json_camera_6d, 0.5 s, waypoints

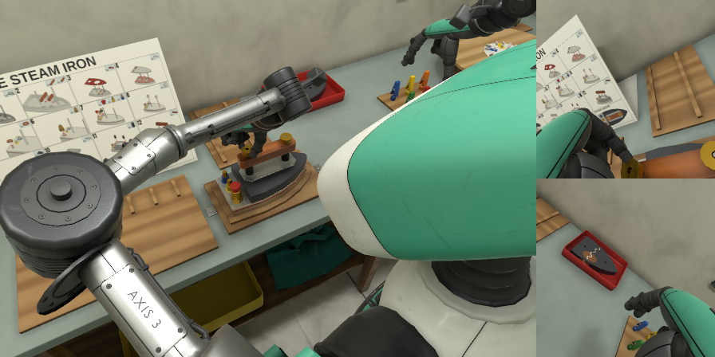R 329 -217 737, 2 66 75, -45 -66 59, 96, tips 15 -12 123, 24 106 124, 6 106 125, -10 40 66, -21 39 59. L -43 -61 727, -2 64 77, 73 53 -42, 9, tips 15 -30 124, 16 -63 125, 7 -44 63, -10 -41 56, -22 -41 51. Base. Camera 655, -2 -67 -75
{"right": {"position": [0.329, -0.217, 0.737], "rotation": [-0.891, 0.351, -0.287, -0.453, -0.665, 0.594], "gripper": 0.096, "thumb": [0.015, -0.012, 0.123], "index": [0.024, 0.106, 0.124], "middle": [0.006, 0.106, 0.125], "ring": [-0.010, 0.040, 0.066], "little": [-0.021, 0.039, 0.059]}, "left": {"position": [-0.043, -0.061, 0.727], "rotation": [0.682, -0.550, 0.482, 0.731, 0.534, -0.424], "gripper": 0.009, "thumb": [0.015, -0.030, 0.124], "index": [0.016, -0.063, 0.125], "middle": [0.007, -0.044, 0.063], "ring": [-0.010, -0.041, 0.056], "little": [-0.022, -0.041, 0.051]}, "base": [0.000, 0.000, 0.000]}

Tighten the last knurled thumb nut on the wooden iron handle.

{"right": {"position": [0.330, -0.217, 0.738], "rotation": [-0.891, 0.352, -0.286, -0.453, -0.664, 0.595], "gripper": 0.096, "thumb": [0.015, -0.013, 0.123], "index": [0.024, 0.106, 0.124], "middle": [0.006, 0.107, 0.125], "ring": [-0.010, 0.040, 0.066], "little": [-0.021, 0.039, 0.059]}, "left": {"position": [-0.042, -0.062, 0.728], "rotation": [0.973, 0.161, -0.164, -0.228, 0.763, -0.605], "gripper": 0.000, "thumb": [0.016, -0.043, 0.120], "index": [0.018, -0.047, 0.120], "middle": [0.007, -0.045, 0.062], "ring": [-0.010, -0.042, 0.056], "little": [-0.021, -0.041, 0.051]}, "base": [0.000, 0.000, 0.000]}
